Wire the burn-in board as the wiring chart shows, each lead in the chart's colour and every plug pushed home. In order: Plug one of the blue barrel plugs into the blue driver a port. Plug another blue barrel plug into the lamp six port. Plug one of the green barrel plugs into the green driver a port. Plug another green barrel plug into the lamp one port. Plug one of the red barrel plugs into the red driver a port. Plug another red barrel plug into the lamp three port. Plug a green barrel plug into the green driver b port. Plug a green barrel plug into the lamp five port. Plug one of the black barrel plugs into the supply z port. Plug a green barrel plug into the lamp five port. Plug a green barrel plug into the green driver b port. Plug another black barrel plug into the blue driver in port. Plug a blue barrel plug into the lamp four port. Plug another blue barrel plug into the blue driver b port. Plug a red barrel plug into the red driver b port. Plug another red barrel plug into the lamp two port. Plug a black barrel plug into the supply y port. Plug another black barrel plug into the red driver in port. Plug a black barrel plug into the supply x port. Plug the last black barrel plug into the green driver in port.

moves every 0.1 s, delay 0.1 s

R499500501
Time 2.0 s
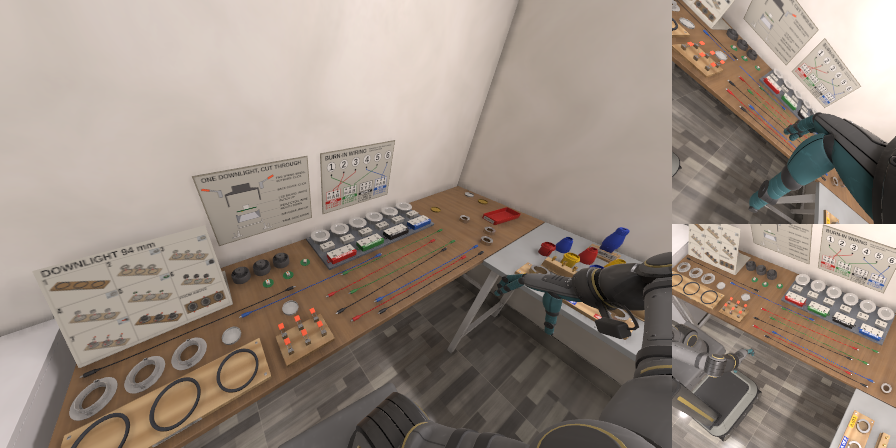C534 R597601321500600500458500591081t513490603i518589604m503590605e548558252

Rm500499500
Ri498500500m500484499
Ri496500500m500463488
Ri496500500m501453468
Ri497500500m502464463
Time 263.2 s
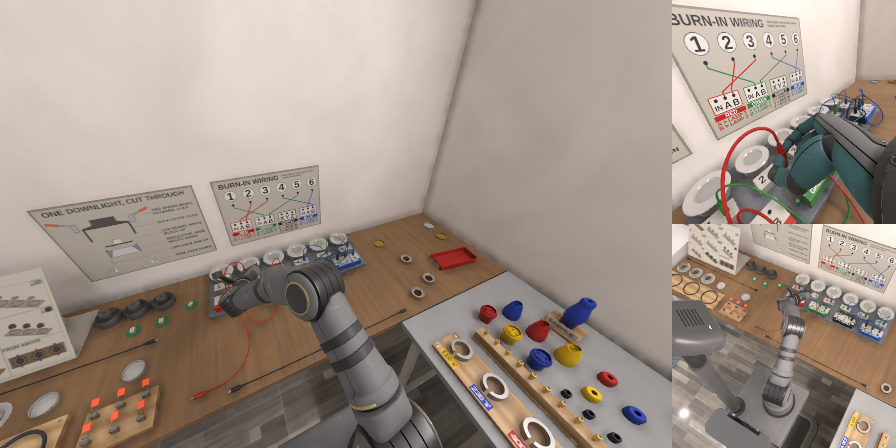C536 R417653387437554556564497576001t516529590i515548591m506538553e491585312

R476549510
R488547506
R496538503
R500529501t502515491i503485490
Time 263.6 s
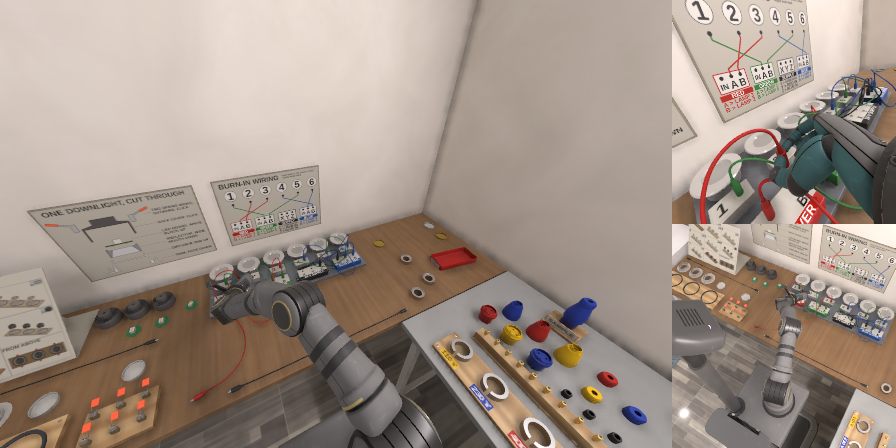C536 R409668390437553556565497576001t514529590i515548592m506538553e482602315

R501518500t503513494i503487493m500501499
Rt502509496i502491495
hold
hold
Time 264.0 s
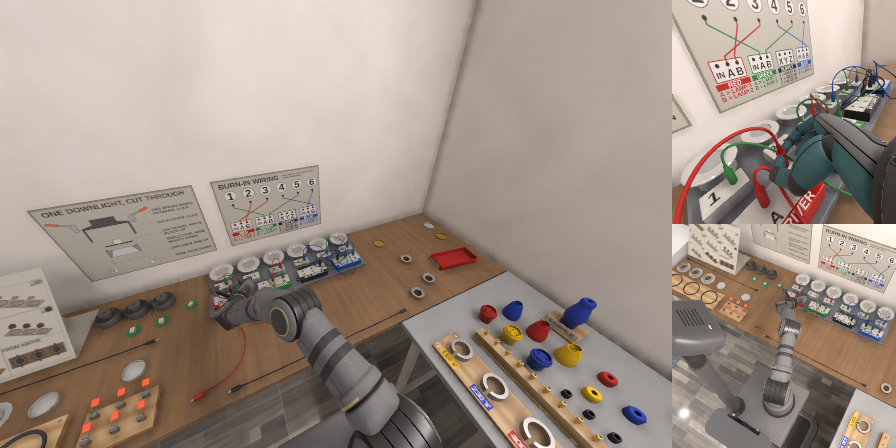C536 R409674390436553556565497576002t514529591i516548592m506538552e480607315

hold
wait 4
R502499500
hold
hold
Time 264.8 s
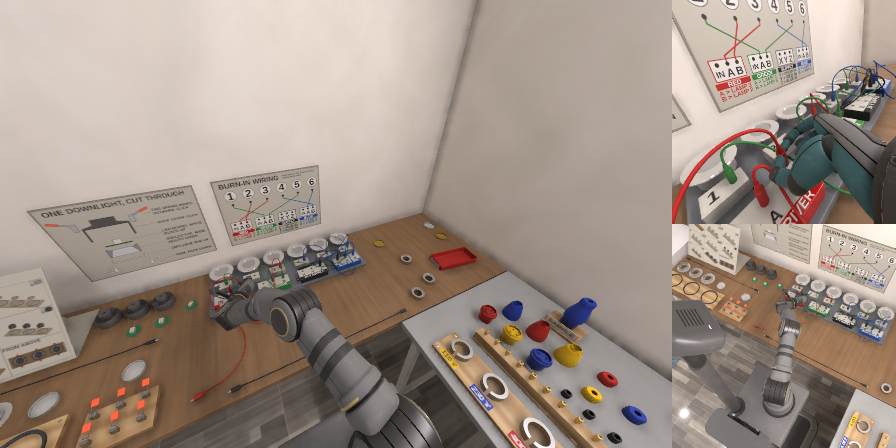C536 R409674390436553556565497576001t514529590i517548592m506538552e480607315

hold
hold
R500503500495500501500
R499507500491500502500
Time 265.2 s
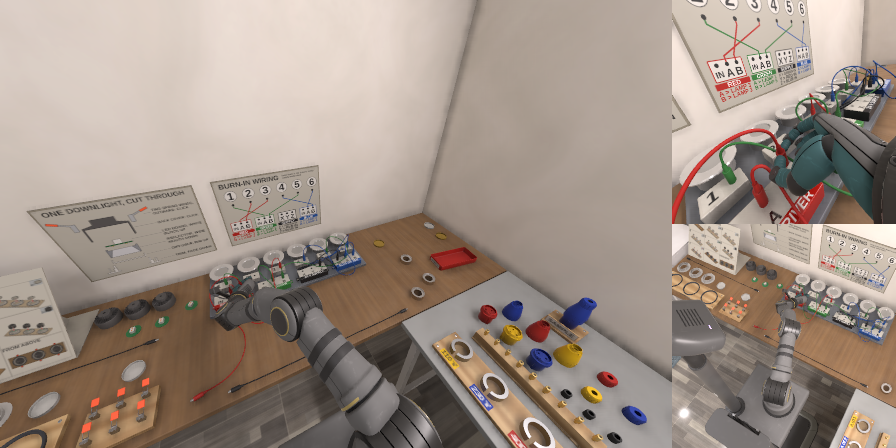C536 R409674390436553556565497576001t514529590i517548592m506538552e480607315

R499509500
R500509500
R500507500
R501505500499500500500
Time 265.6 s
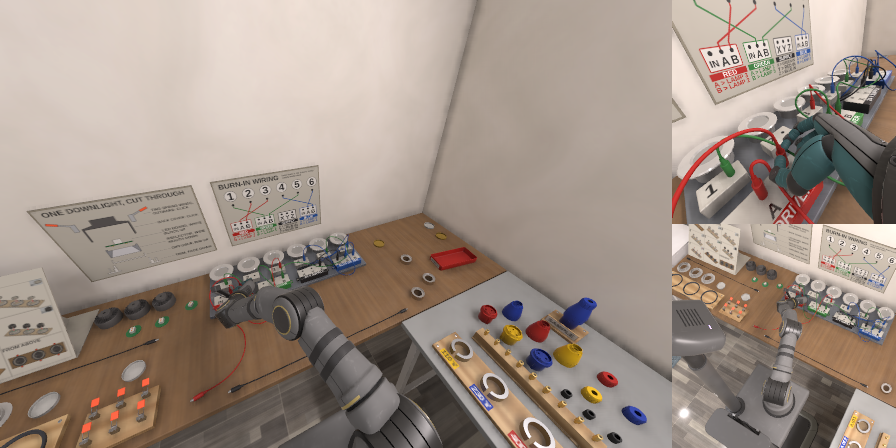C536 R409677390435556552565504576001t514529590i517548592m506538552e481608316

R501504500
R500504500
R500504500t502511495i501489494
Rt502513494i501487493
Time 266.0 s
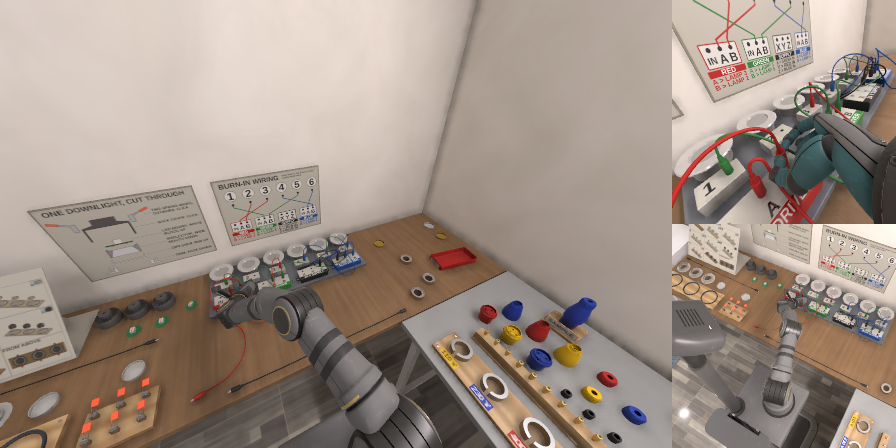C536 R409678390435556552565504576001t514529590i517548592m506538552e481608316

Rt502515492i502486491
Rt503516491i503484490
Rt503518489i504483488
Ri504482488
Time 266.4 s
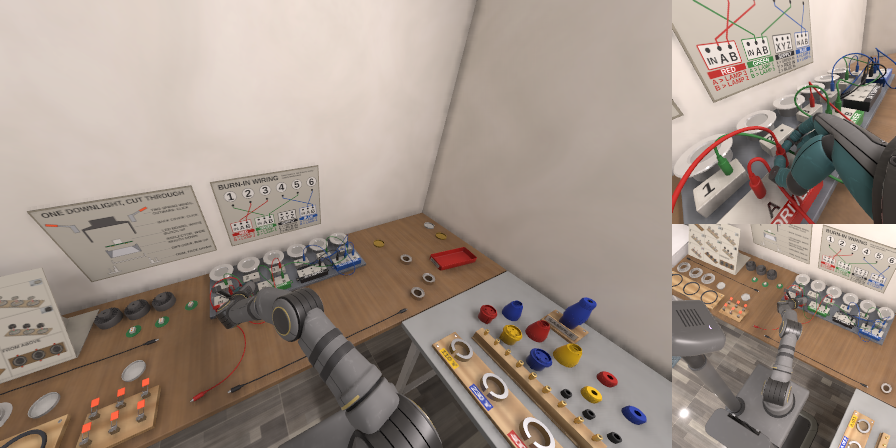C536 R409678390435556552565504576002t514529591i515548592m506538552e481609316

hold
hold
hold
R500502500502500499500t503521486i504480485
R500502500504500497500
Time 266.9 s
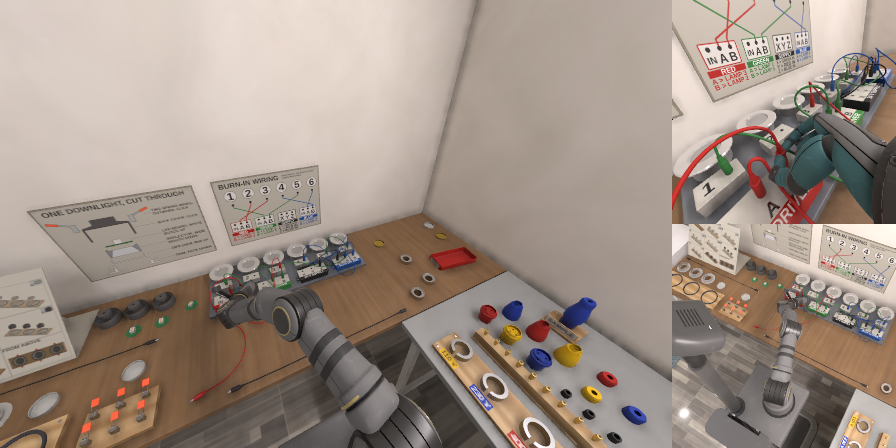C536 R409678390435556552565504576001t515529591i516548592m506538552e481609316

R500502500505500496500t503522486
R500502500505500496500
R501504501504500497500
R501506501
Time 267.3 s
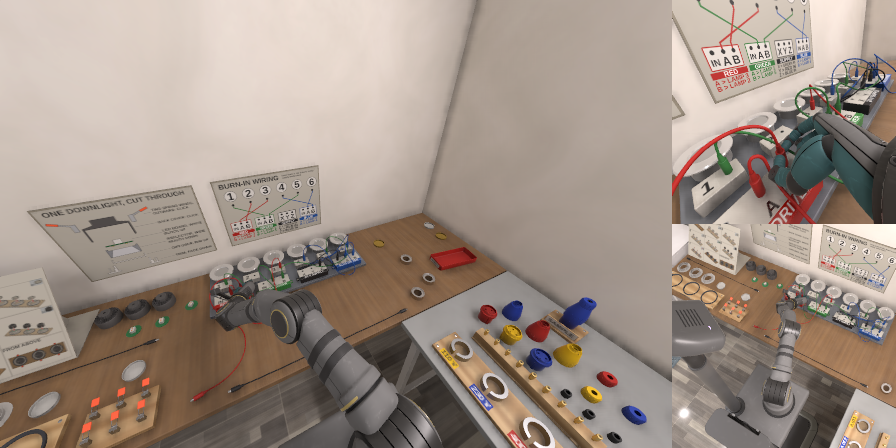C536 R409678390437556554565499576001t515529591i516548592m506538552e480610315

R500507501
R500509500
R500510500
R500511500
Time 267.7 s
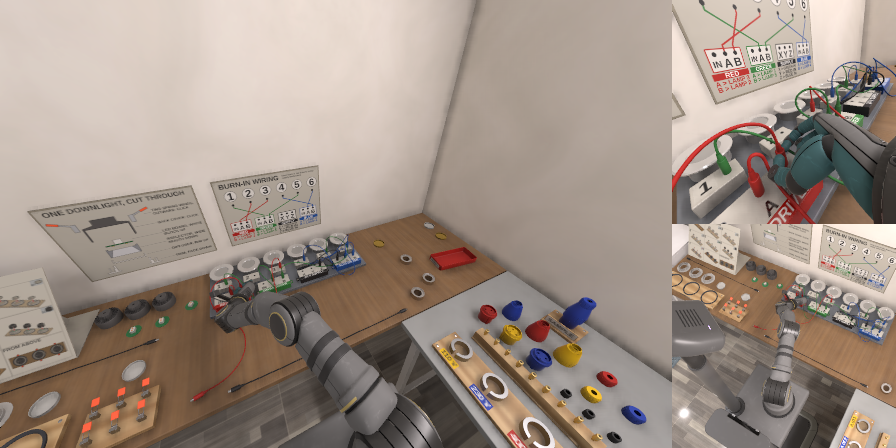C536 R408678391438555556565496576001t516529591i516548592m506538552e479611315

R500512500
R499513500
R499511500
R499509500
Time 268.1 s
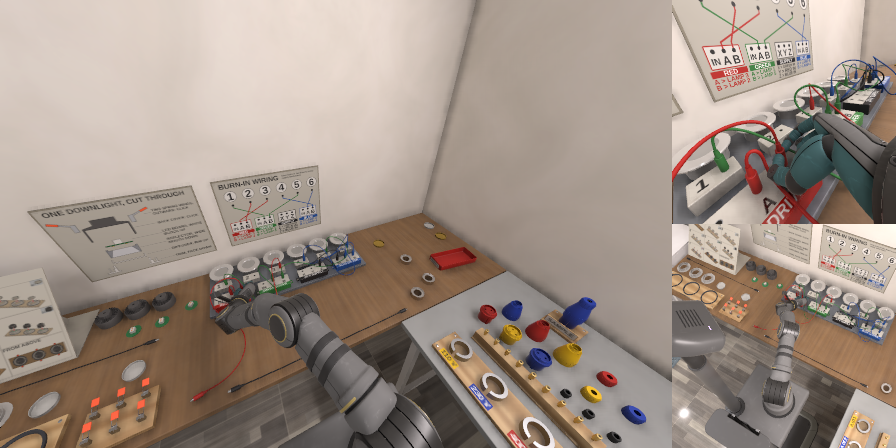C536 R409680391438555556565496576001t517529591i516548592m506538552e478612315

R499506500
R500504500
hold
hold
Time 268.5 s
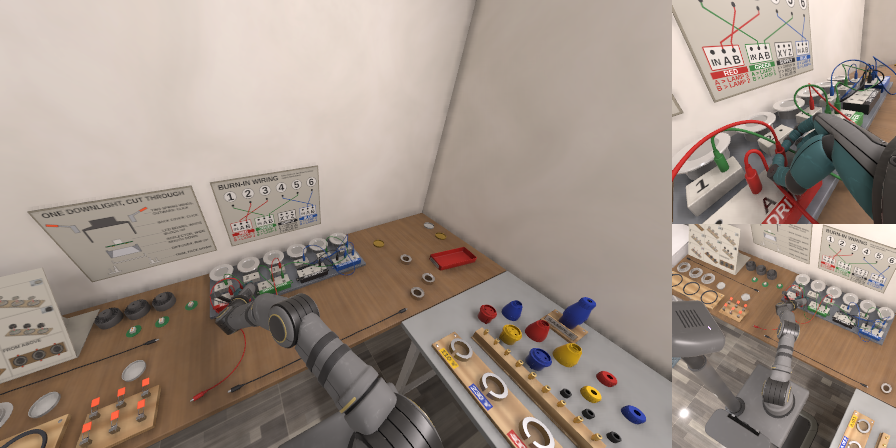C536 R408680391438555556565496576001t517529591i516548592m506538552e478612315

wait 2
R500503501t501520487i503481486m500499501
R500501501t499510493i501491493m500499504
Rt498498499i499503498m500498507
R501499500t498493501i499507500m500499506
R506490496t498492502i499508501m499500505
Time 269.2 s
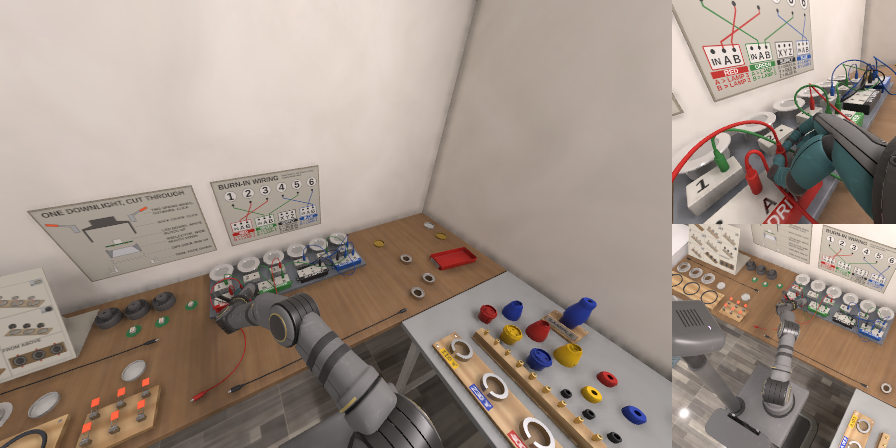C536 R409680391438556556565496576001t516529590i515549591m506537556e479612315

R510479492t498493501i499507501m499500504
R515465487i500502500
R517453483500499499500t500500499m500500502
R520446479500494497500e528440494
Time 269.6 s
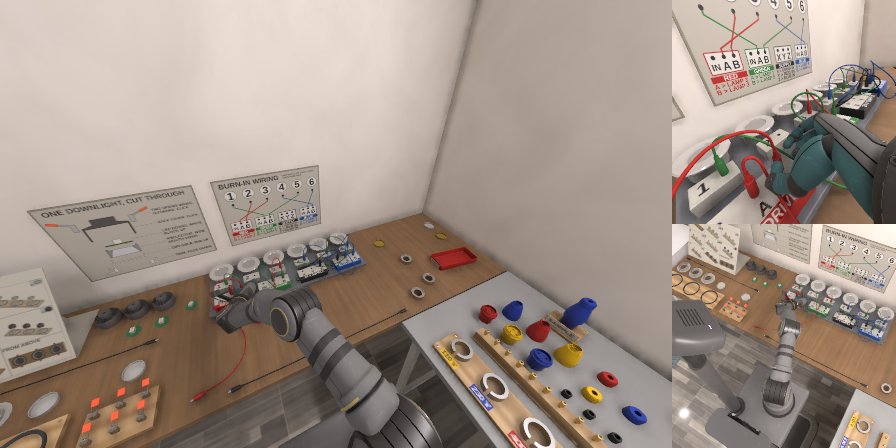C536 R411675388438556556565496576013t514521591i514557592m505536562e481605315

R521444474499487495500
R519448465498482493500t500501500
R517455456498479492500
R510468446498477491500
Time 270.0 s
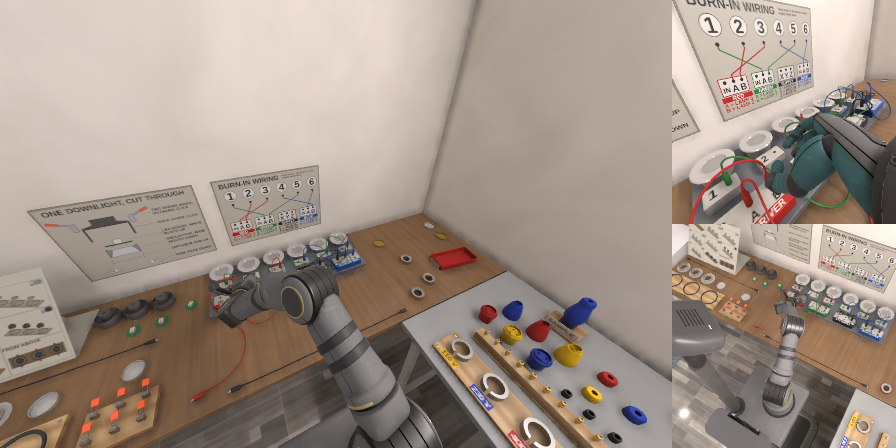C536 R417659381435558549557494582011t514522591i515556592m505537562e490586312

R504480440498476491500
R496493436497476490500
R491502436497476490500
R487510436497476491500
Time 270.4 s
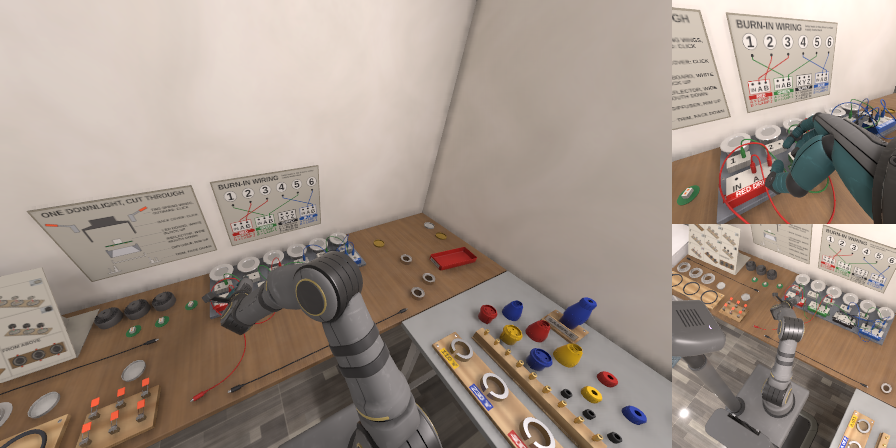C536 R418651363431565531534492594011t514523591i515556592m505537562e498572304

R485514437498476491500
R483519438498476491500
R483522439497476491500
R484526442497476491500
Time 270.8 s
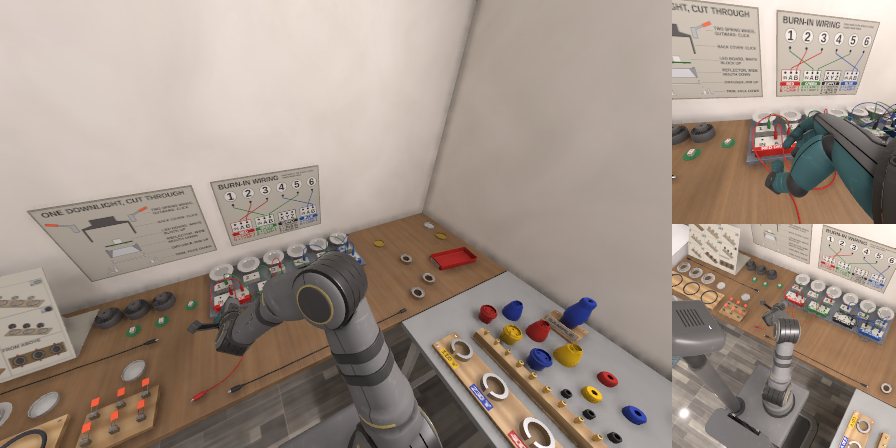C536 R413655342432573512509492599011t514523591i515556592m505537562e499569299

R484529443497476491500
R486533445498476491500
R487537448498477491500
R490542454498478492500
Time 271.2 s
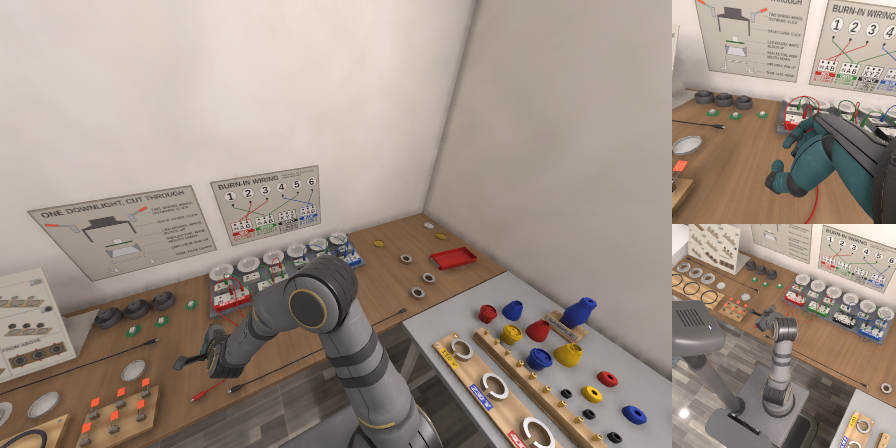C536 R408664323439579493482495598011t514523591i515556592m505537562e495571299

R493546461497480493500e481527518
R496544471498486495500e483529519
R498539481
R500531489499496499500
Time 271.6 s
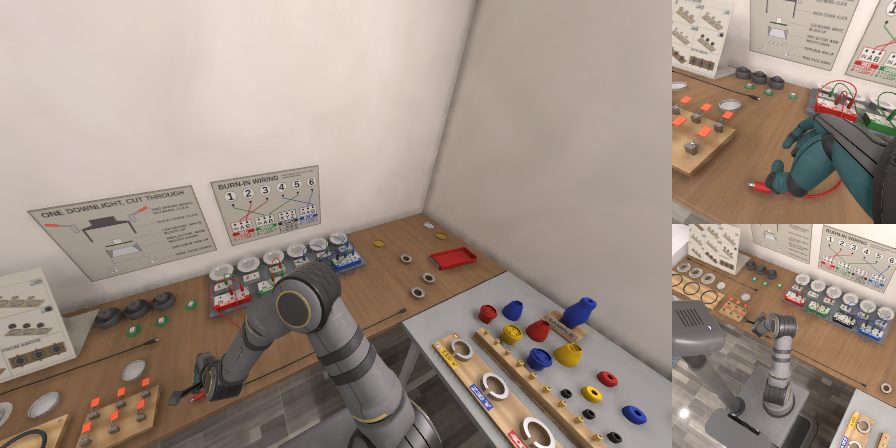C536 R406677310449584479461499592011t514523591i515556592m505537562e489578304

R500524495
R501515498
R501508500500500500500
hold
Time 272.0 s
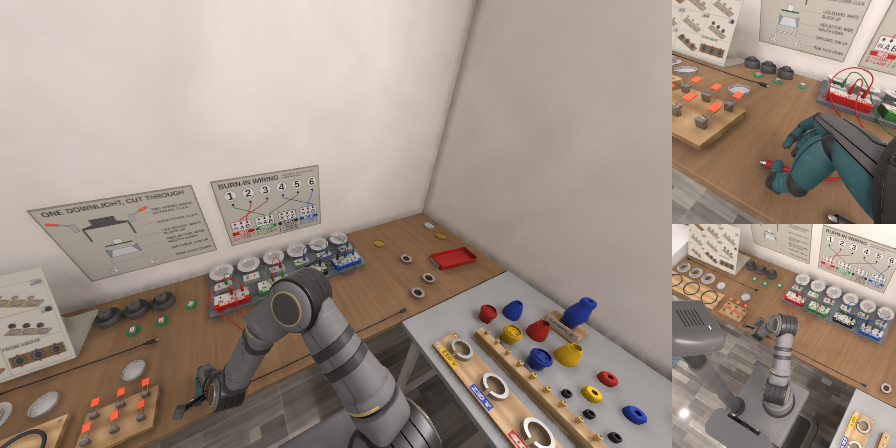C536 R406686307451584477458500591011t514523591i515556592m505537562e486584307

hold
hold
R501503501500495500500
R501506502500490500500
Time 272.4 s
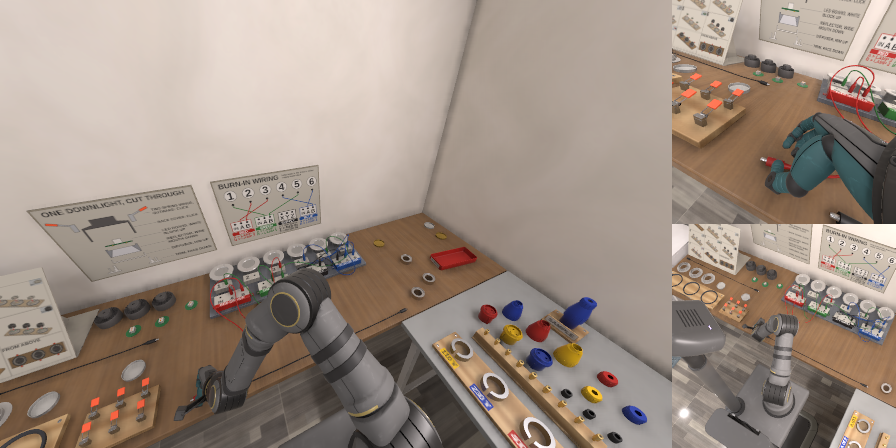C536 R406687307451584477458500591011t514523591i515556592m505537562e485585307

R501509503500485500500
R501510503500484500500
R501510503500488501500
R501511501
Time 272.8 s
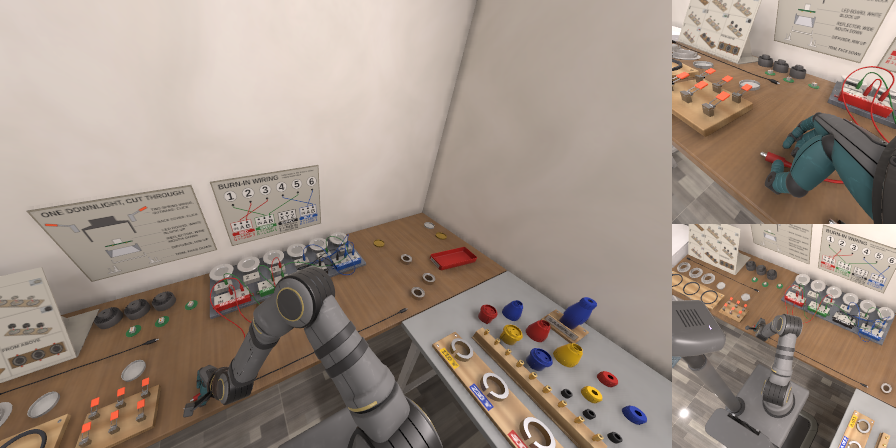C536 R406690307455584471446500584011t514523591i515556592m505537562e487587311

R501510501
R501509500
hold
hold
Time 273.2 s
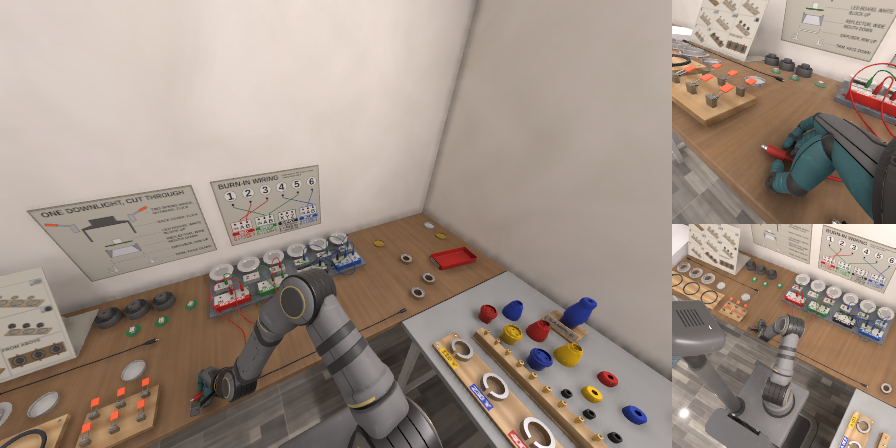C536 R406693307455584469442499582011t514523590i515556592m505537562e488591314

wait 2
Rt500504500i500495500
hold
Ri500495500
Ri500495500
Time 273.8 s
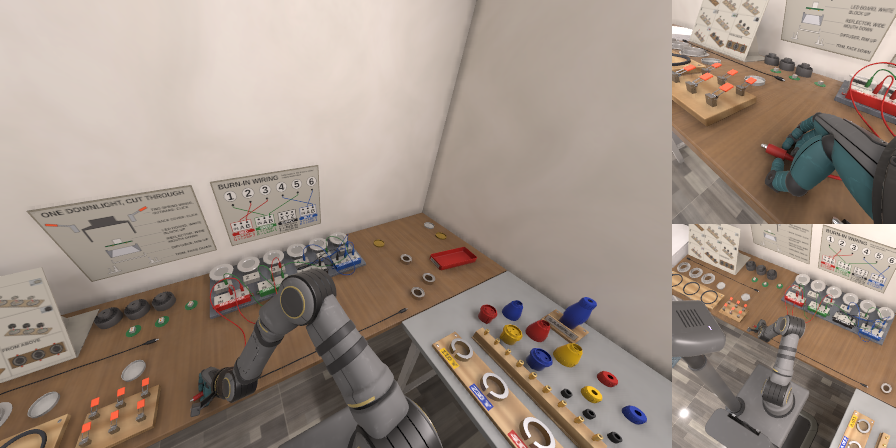C536 R406693307455584469442500582007t515525590i515553591m505537562e487591314

Rt499502500
Ri500495500
Rt499502500i500495500
Rt500501499i501497499
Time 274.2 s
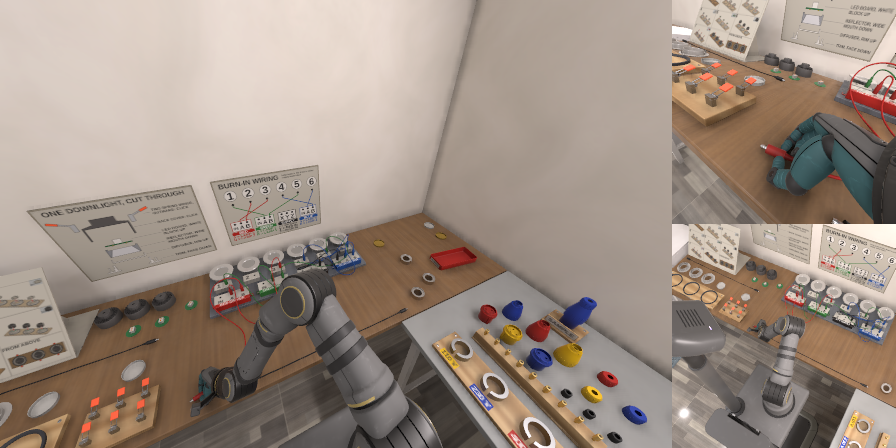C536 R406693307455584469442499582003t515527590i515549592m505537562e487591314

Rt501509495i502492494m500500498
Rt501515491i503487490m500500497
R500498500t502516491i503486490
R500493501t501515493i502486492m500500497
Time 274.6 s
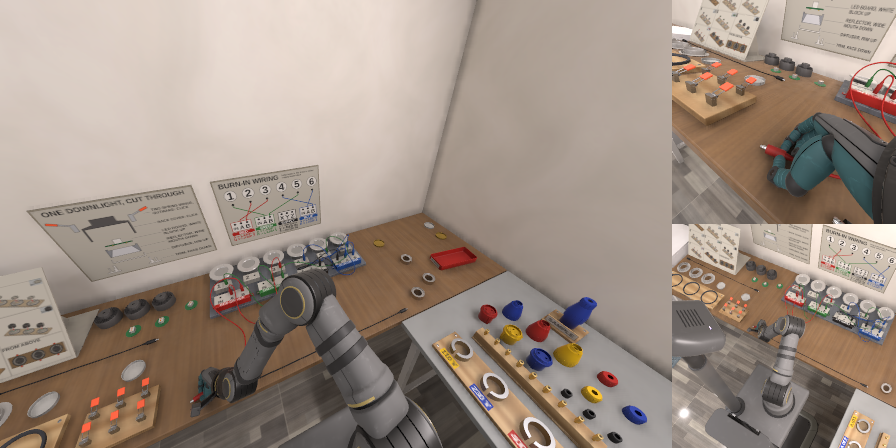C536 R406693307455584469442499582001t515528589i516547591m505537561e487592314

R500487501
R501481501t501510496i502491495m500500497
R501476500t501507497i501493496
R501471500m500500497
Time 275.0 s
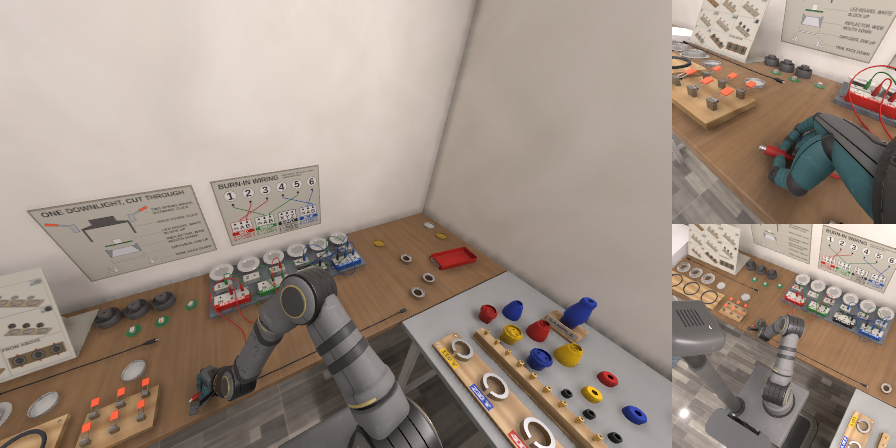C536 R406690307455584469443500582001t515529590i517547592m505537558e488589313

R501474500
R501482501
Rm500500498
R500496501
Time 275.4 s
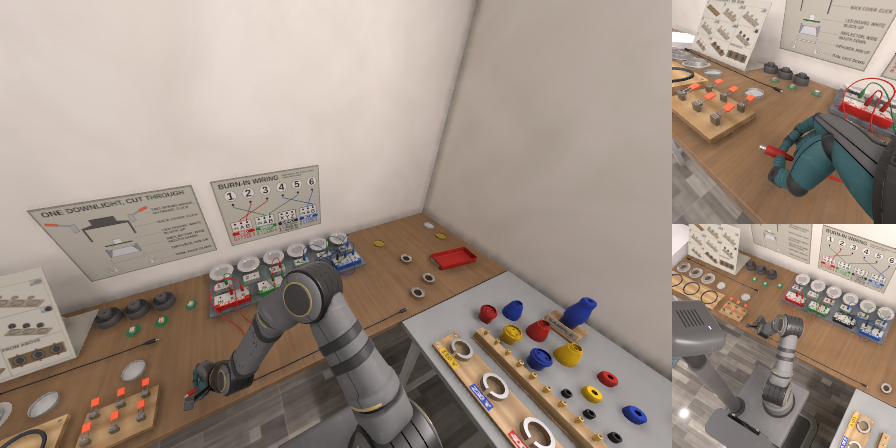C536 R406683307455584469443500582001t515528590i516547591m505537555e491583310

hold
Rm500501499
hold
R501494502502498499500
R501483504507496497500
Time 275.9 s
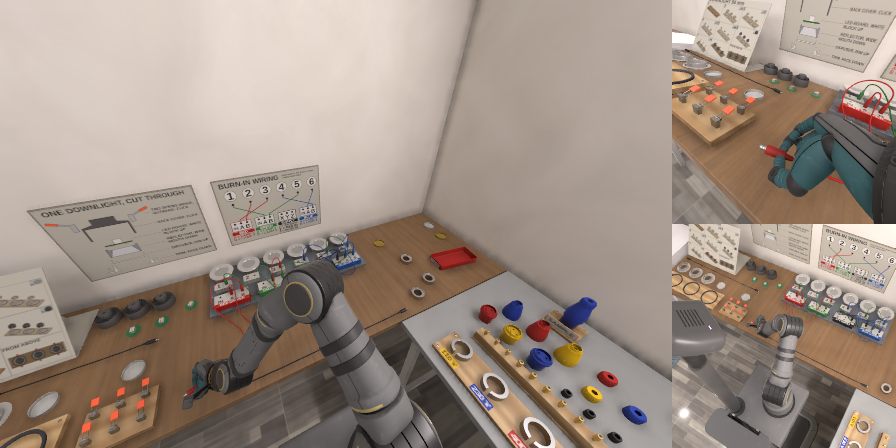C536 R406682307455584469442500582001t515528590i516547591m505537553e491582310

R502472511513493495500
R503465519517492494500
R504464528520490493500
R505466535521490493500
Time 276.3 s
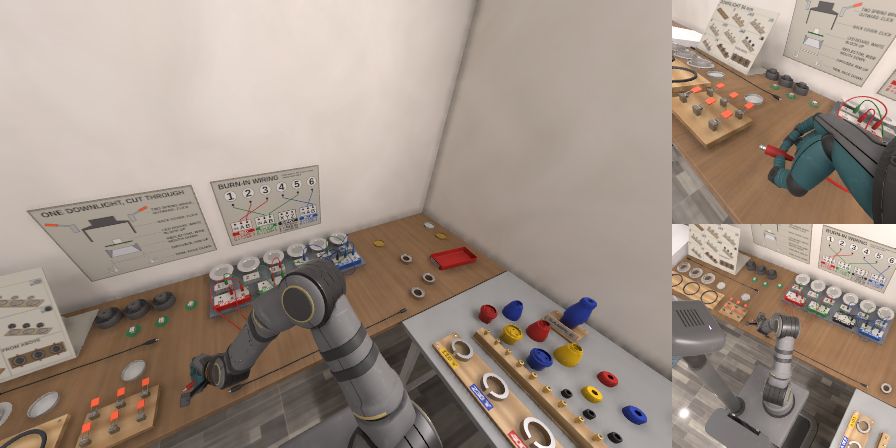C536 R406676310460588475438494578001t515528590i516547591m505538553e492576304

R506470540522489492500
R507473543522489492500t502509496i501492496
R507477545522489492500t502508496i501493496
R506479547522489492500
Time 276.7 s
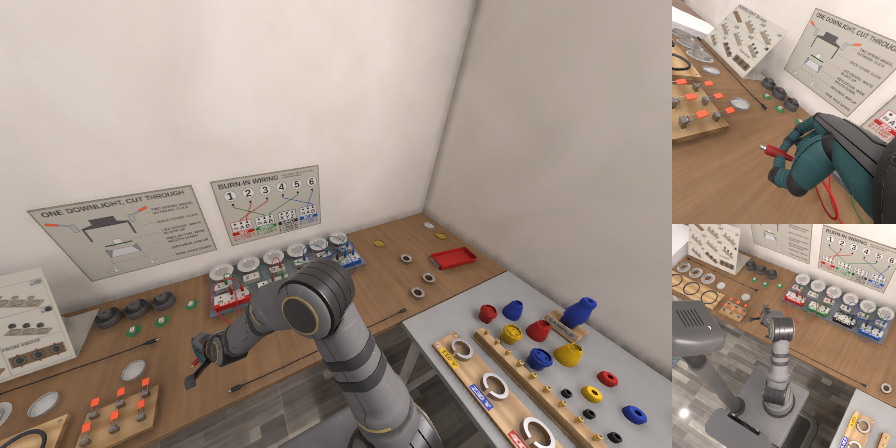C536 R408666322470595493428482567001t515528590i516547591m505538553e494569297

R506482548522490492500t502509496i501491495
R506483548522490492500t502511494i501490493
R506485548523490492500t502513493i502488492
R506487549522489492500t502515492i502487491
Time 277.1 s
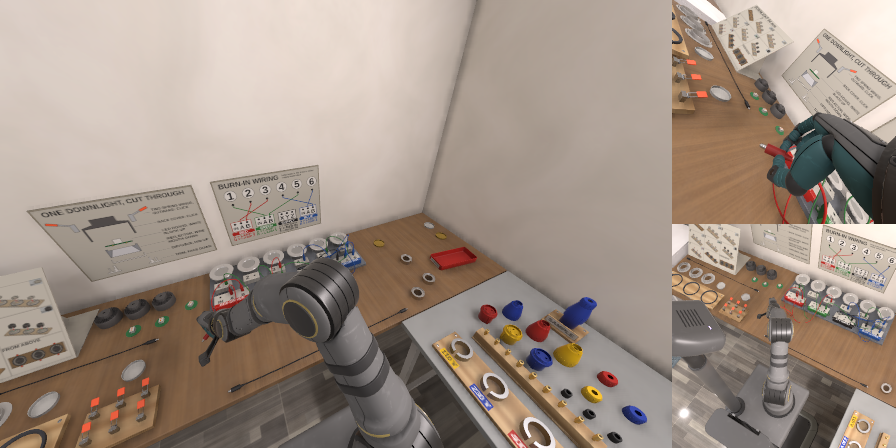C536 R410660337478597512419475553001t516528590i516547591m505538553e495568295

R506488549522489492500t502516491i502485490
R506489549522489493500t502517490i503485489
R506490549522489493500
R506491549522489493500
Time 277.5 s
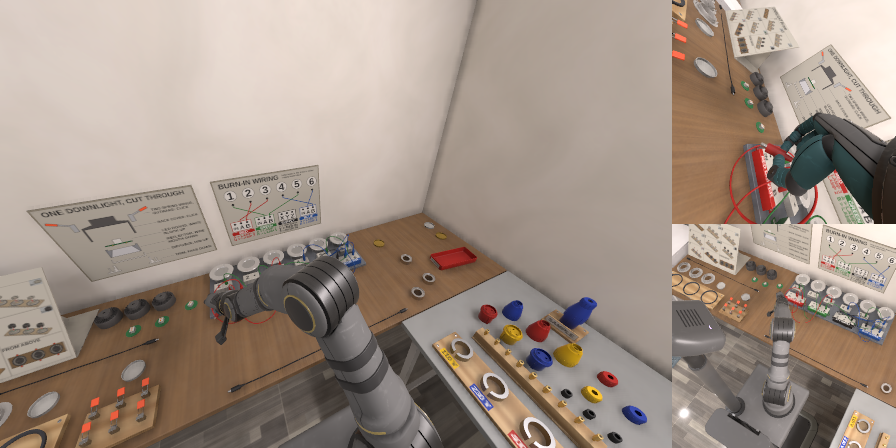C536 R412656353483593533412471537001t516529590i516547591m505538553e495570298

R505491550522489493500
R504492550522489493500
R504493550522490493500
R504494550523490492500
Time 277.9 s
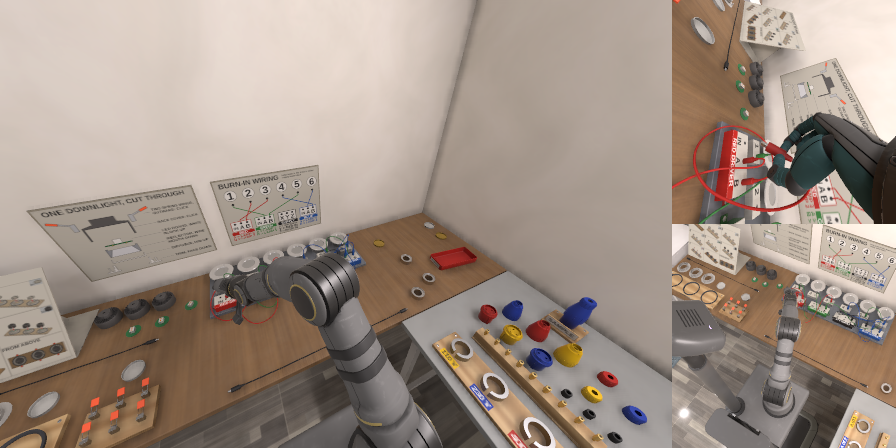C536 R413654368485584552406472519000t516529590i516547591m505538553e496573304

R504496550523490492500
R504497549523489492500
R504498550522489493500
R503499550522489493500
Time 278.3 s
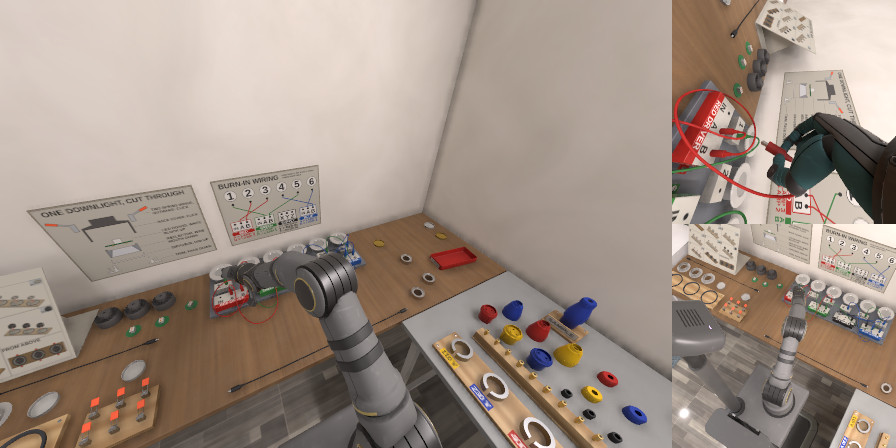C536 R414652385485571569402478502000t517529590i516547591m505538553e496579311

R501504551520490493500
R500511553516491494500
R500523549511494496500
R501538541e509565531
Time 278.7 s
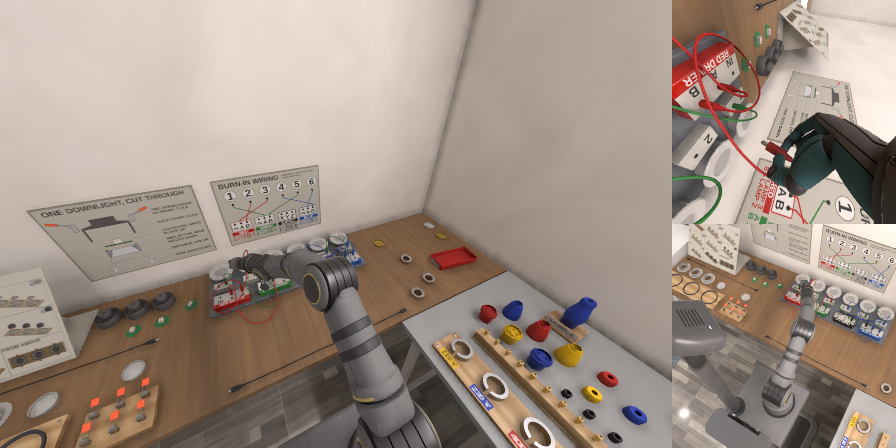C536 R414652400482556581402487487000t517529590i516547591m505538553e498590320

R502546529
R502547517502500501500
R502541508
R501532502t501514493i503486491
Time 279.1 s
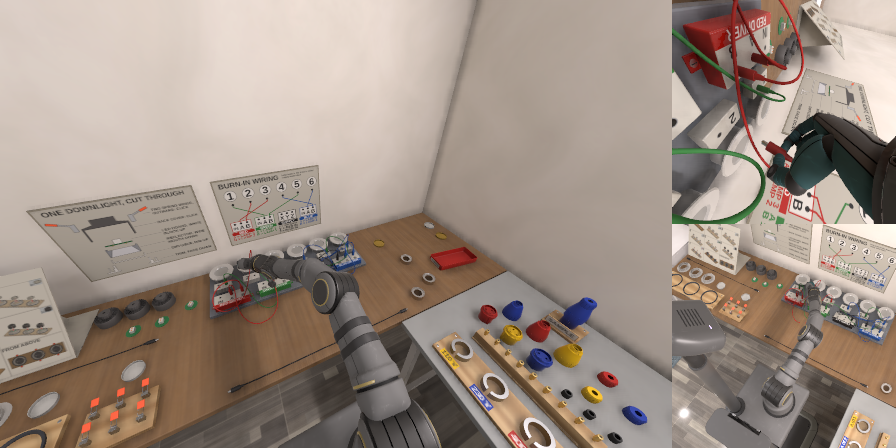C536 R414665411481552583402490483000t517529590i516547591m505538553e500608328

R501522500t499511495i502488494
R501513500t499508497i502491496m500500499
hold
hold
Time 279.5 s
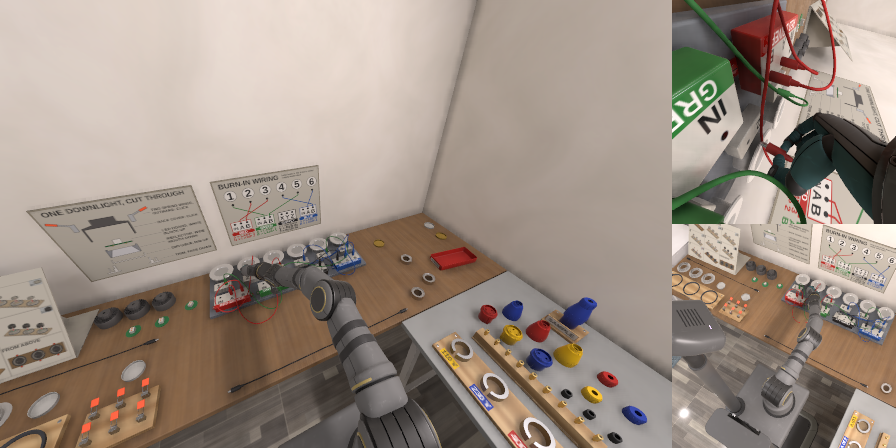C536 R414673412480551584402489483001t516529590i517547592m505538552e499615328

Ri498491495
hold
hold
hold
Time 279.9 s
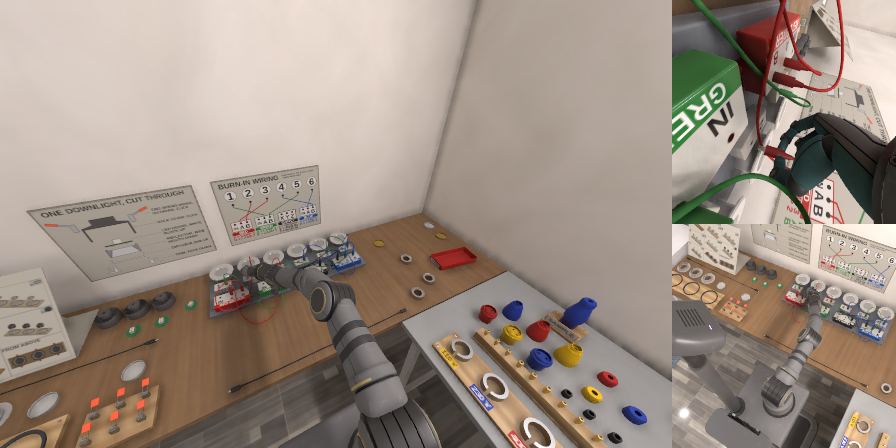C536 R414674412480551584402489483001t514528591i518546592m505538552e499615328

hold
R499502500501500503500
R499505501503501505500
R499507501504501505500
